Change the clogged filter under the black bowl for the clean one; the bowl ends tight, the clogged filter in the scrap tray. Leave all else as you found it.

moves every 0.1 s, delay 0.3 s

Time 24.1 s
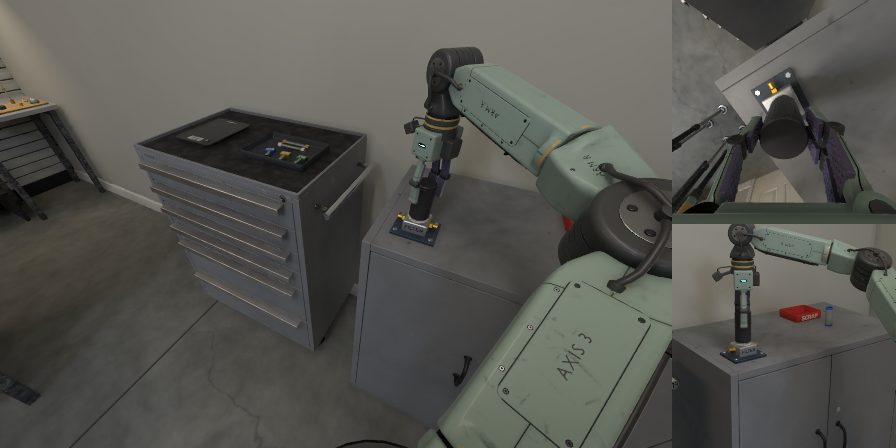C539 R550586385500600500593500537055e570544299

R500500500500555500500
R500500500500555500500
R500499500500554500500e501501501
R499500500500554500500
R500501500500555500500e500500500
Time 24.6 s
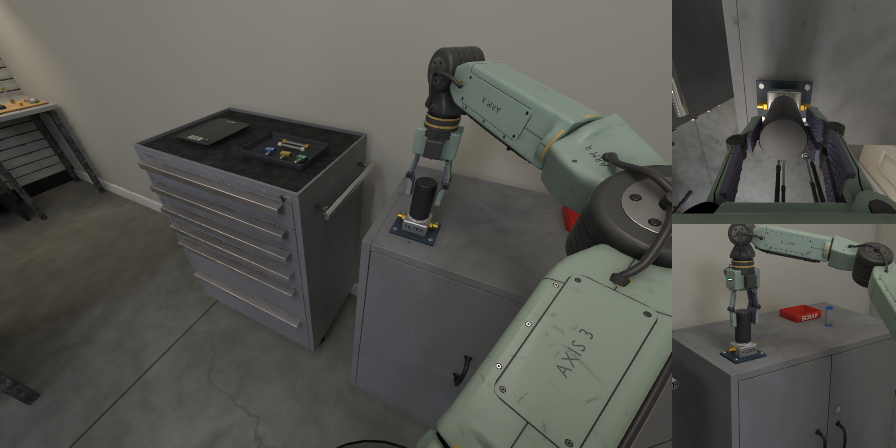C539 R550586385500600500579500439055e569540297

R500500500500556500500e501503501
R500499500500555500500
R501500500500554500500e500501501
R500500500500554500500e501504501
R500501500500555500500
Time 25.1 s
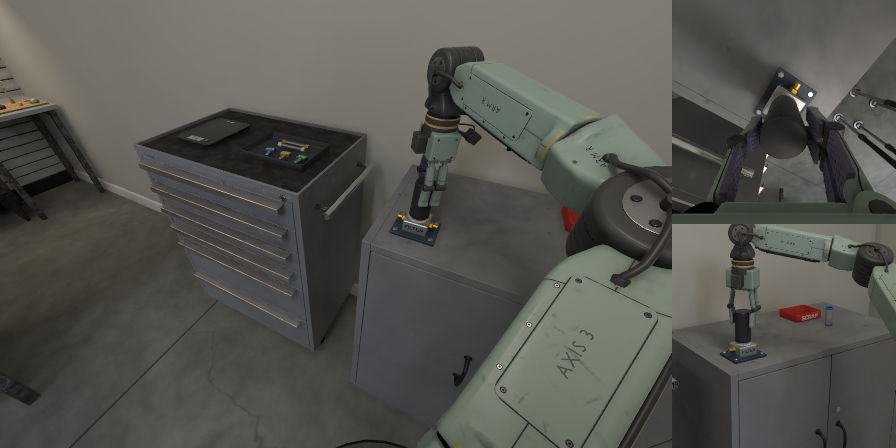C539 R550586385500600500488500401055e569541298

R500501500500551500500
R500500500500531500500
R500499500500512500500
R500500500
hold
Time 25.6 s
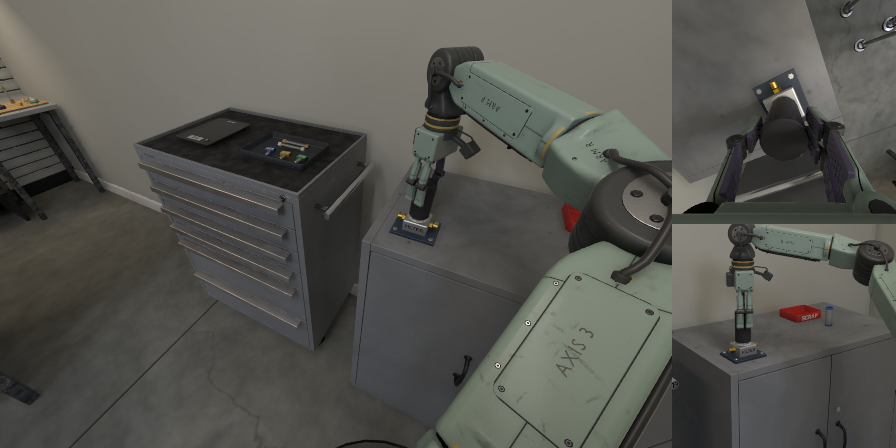C539 R550586385500600500416500446055e568540297

R500500500500499500484
R500500500500498501500
R500500500500493501500
R500500500500474500500
R500500500500455500500
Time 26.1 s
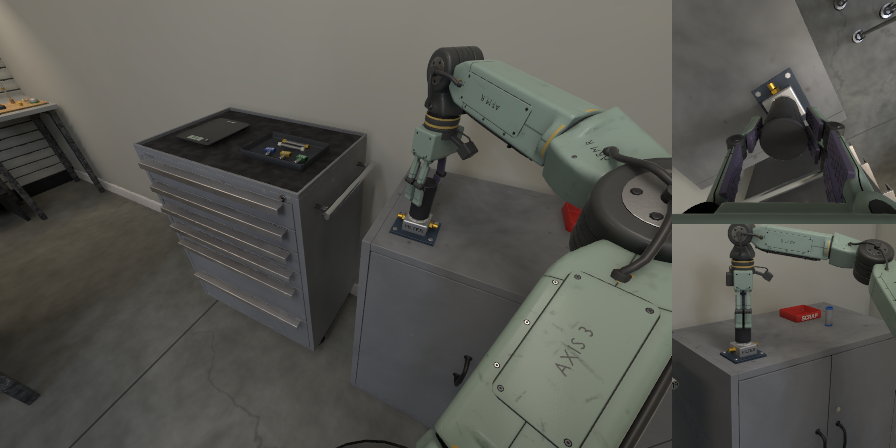C539 R550586385500600500415500447055e568540297

R500500500500448500500
R500500500500445500500
R499500500500446500500
R499499500500445500500
R499499499500444500500
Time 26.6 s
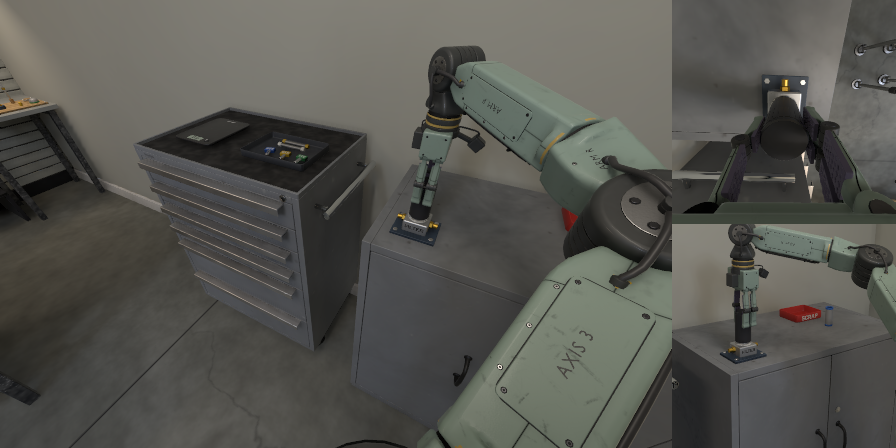C539 R550585385499600500477500403047e570544299

R499499499500445500500
R500499499500445500500
R500499499500445500500
R500499499500445500500
R500499499500446500490
